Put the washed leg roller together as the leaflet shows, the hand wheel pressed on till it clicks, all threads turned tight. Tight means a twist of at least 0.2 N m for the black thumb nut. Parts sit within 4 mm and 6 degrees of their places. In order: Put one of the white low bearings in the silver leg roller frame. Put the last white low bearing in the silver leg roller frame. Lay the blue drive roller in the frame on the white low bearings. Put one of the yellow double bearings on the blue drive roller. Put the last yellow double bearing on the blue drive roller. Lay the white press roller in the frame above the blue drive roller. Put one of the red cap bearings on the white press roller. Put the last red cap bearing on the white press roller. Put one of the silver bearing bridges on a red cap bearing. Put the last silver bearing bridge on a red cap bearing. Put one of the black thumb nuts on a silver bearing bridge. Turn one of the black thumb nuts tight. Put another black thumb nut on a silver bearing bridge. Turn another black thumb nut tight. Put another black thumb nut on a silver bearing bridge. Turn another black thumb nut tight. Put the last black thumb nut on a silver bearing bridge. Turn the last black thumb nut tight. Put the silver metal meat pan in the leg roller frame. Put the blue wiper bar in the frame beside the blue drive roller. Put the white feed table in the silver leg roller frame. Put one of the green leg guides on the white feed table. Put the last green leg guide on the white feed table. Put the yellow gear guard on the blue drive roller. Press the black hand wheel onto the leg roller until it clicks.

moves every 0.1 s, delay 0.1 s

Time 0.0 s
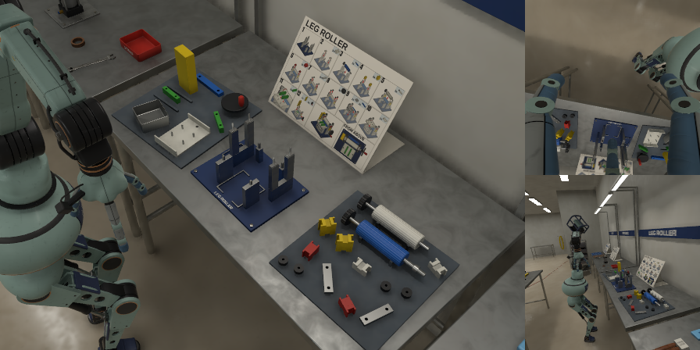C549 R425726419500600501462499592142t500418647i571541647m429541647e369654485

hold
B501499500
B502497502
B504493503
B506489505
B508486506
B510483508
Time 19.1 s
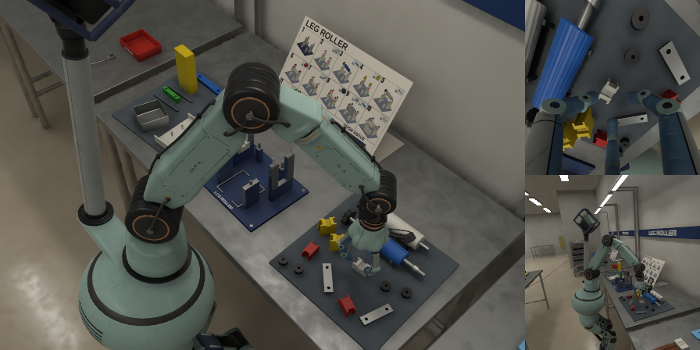C549 R561788432500600500430500428046t500469646i527516646m473516647e495669442

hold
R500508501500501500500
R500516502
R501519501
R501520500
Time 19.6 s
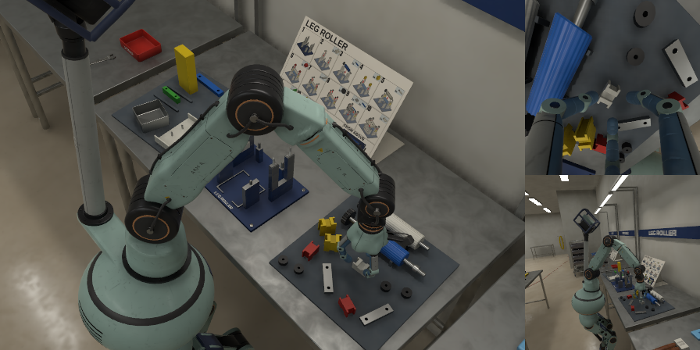C549 R561794432500600500430500429046t500469646i527516646m473516647e499671442

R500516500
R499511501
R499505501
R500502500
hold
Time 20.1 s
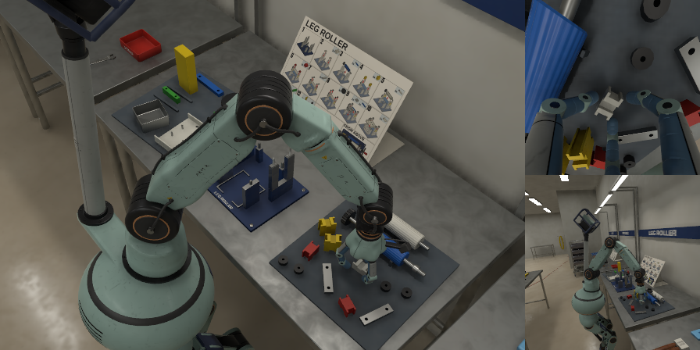C549 R561799432500600500430500429046t500469646i527516646m473516647e501673442

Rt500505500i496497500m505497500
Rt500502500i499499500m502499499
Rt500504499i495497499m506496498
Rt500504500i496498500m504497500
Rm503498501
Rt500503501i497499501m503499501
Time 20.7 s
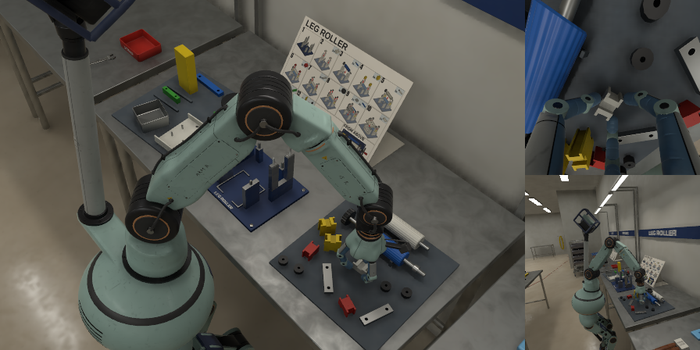C549 R561799432500600500430500429035t500474646i522513646m479512646e501673442

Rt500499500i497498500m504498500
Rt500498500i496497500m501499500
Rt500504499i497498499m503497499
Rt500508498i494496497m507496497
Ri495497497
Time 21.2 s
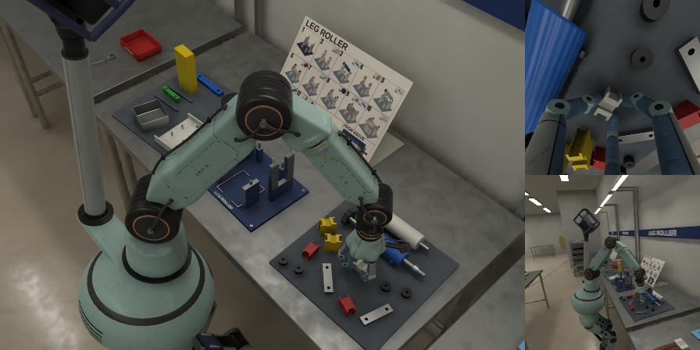C549 R561799432500600500430500429029t500475647i518511646m482511646e501673442

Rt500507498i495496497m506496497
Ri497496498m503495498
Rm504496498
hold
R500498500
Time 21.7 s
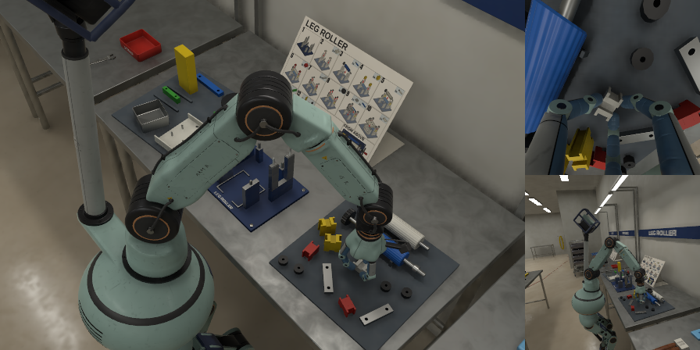C549 R561799432500600500430500429026t500475647i517511645m484511646e501673442

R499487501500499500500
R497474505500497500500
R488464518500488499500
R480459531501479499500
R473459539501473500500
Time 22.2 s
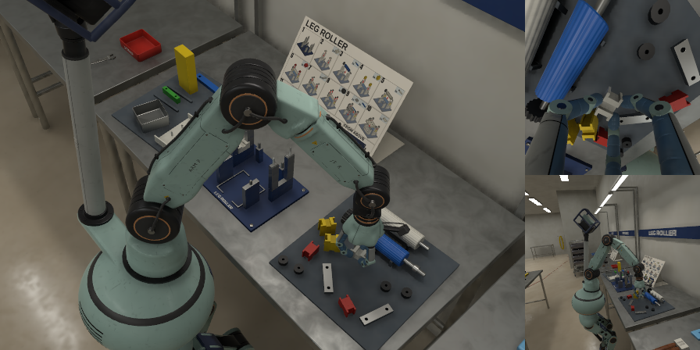C549 R556784440501600500444501417026t500476647i517511645m485511646e489665446

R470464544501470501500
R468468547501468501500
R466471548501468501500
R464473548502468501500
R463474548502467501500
